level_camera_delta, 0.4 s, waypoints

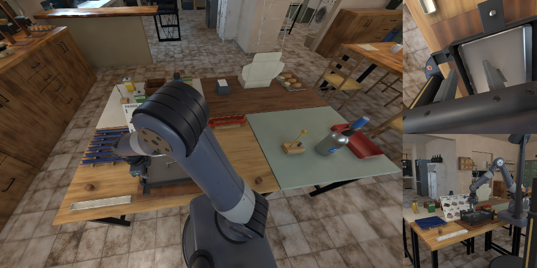R -262 617 256, 0 100 0, -13 0 99, 46. Base. Head -8 52. Camera 793, 0 79 62, 100 0 0

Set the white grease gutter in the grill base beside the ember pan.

R427526450500499500500 B500500500 E500500
